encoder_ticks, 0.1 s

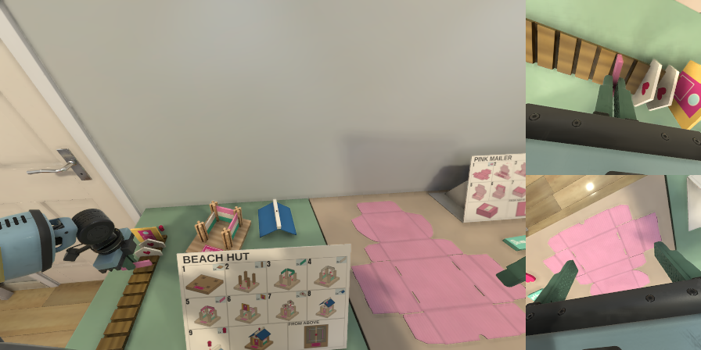R joints 11 80 27 122 92 -112 30, 324 -468 333, 1 -1 -100, 1 100 -1, 110. L joints 91 77 -103 103 79 -62 -44, 390 461 78, 1 0 -100, 96 29 1, 5. Torso joints 470. Base. Head 5 38. Camera 157 8 663, 79 7 -62, 9 -100 0
2171,2962,2360,3440,3093,776,2390,110,3088,2919,875,3218,2943,1343,1551,5,470,0,0,2048,2106,2480

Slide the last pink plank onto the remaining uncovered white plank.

2171,2963,2358,3438,3093,778,2389,110,3119,2900,910,3231,2963,1274,1670,0,470,0,0,2048,2105,2480
